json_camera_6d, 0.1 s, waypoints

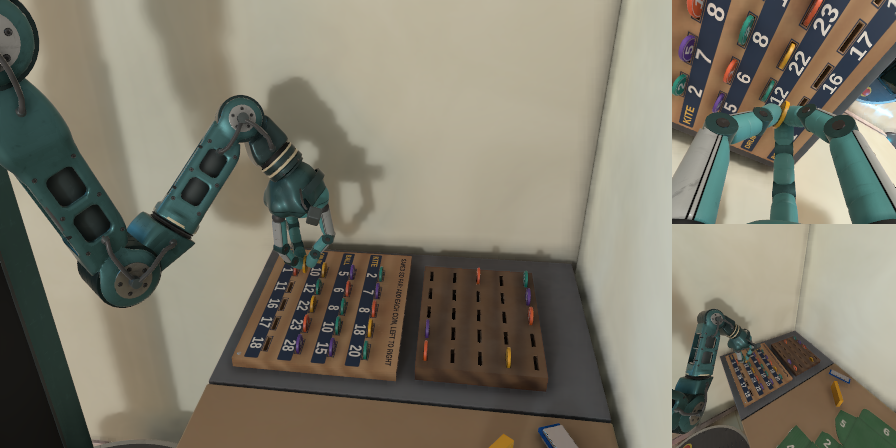R -53 54 1031, 7 87 49, -98 -3 18, 1, tips 0 -11 153, 6 4 152, -6 3 152. Base. Camera 628, -4 -87 -49
{"arm": {"position": [-0.053, 0.054, 1.031], "rotation": [-0.173, 0.493, -0.853, -0.983, -0.026, 0.184], "gripper": 0.001, "thumb": [0.000, -0.011, 0.153], "index": [0.006, 0.004, 0.152], "middle": [-0.006, 0.003, 0.152]}, "base": [0.000, 0.000, 0.000]}

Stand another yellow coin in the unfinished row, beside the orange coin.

{"arm": {"position": [-0.079, 0.075, 1.056], "rotation": [-0.173, 0.489, -0.855, -0.983, -0.032, 0.180], "gripper": 0.003, "thumb": [0.000, 0.006, 0.143], "index": [-0.008, -0.008, 0.141], "middle": [0.008, -0.009, 0.141]}, "base": [0.000, 0.000, 0.000]}
